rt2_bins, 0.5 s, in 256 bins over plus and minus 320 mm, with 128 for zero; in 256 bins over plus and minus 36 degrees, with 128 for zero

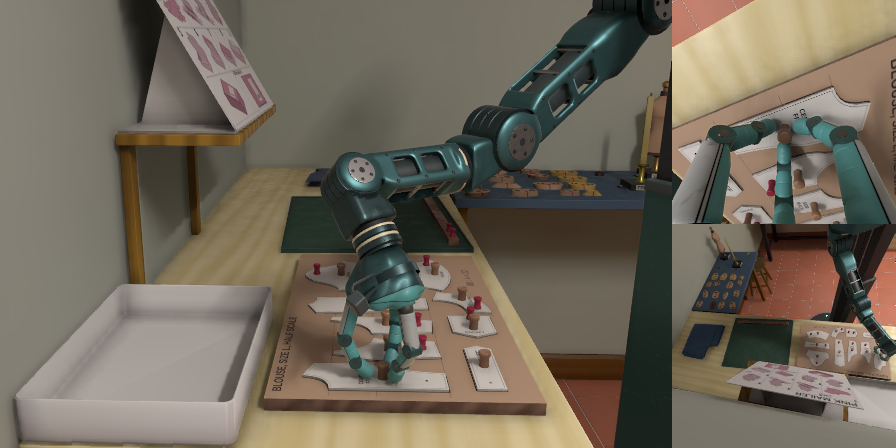R -24 528 37, -1 -1 -100, 99 14 -1, 26, tips 0 -21 152, 18 11 152, -19 11 153. Base. Camera -716 971 455, 85 -46 -27, -47 -88 0

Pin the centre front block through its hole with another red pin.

0 142 121 147 125 129 106 210 128 128 128 128 128 128 128 128 128 128 128 128
